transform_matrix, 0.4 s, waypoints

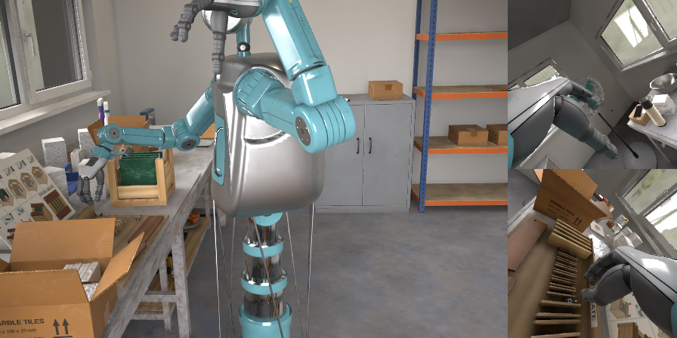R 515 -190 151, 4 4 -100, 67 74 6, 17, tips 15 31 124, 24 63 126, 7 63 126. L 215 564 631, 40 33 -86, -57 -64 -51, 96, tips 15 12 123, 21 -106 124, 4 -106 125. Base. Camera 296 1397 666, -19 -94 -27, -98 20 -3
right matrix: -0.745 0.665 0.041 0.515 0.667 0.744 0.043 -0.190 -0.002 0.060 -0.998 0.151; gripper: 0.017; thumb: 0.015 0.031 0.124; index: 0.024 0.063 0.126; middle: 0.007 0.063 0.126
left matrix: 0.718 -0.568 0.402 0.215 -0.692 -0.645 0.325 0.564 0.075 -0.512 -0.856 0.631; gripper: 0.096; thumb: 0.015 0.012 0.123; index: 0.021 -0.106 0.124; middle: 0.004 -0.106 0.125
base: 0.000 0.000 0.000

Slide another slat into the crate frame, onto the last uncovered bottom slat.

right matrix: -0.945 0.317 0.077 0.531 0.326 0.919 0.221 -0.033 -0.001 0.234 -0.972 0.103; gripper: 0.018; thumb: 0.015 0.030 0.125; index: 0.024 0.064 0.126; middle: 0.007 0.062 0.126
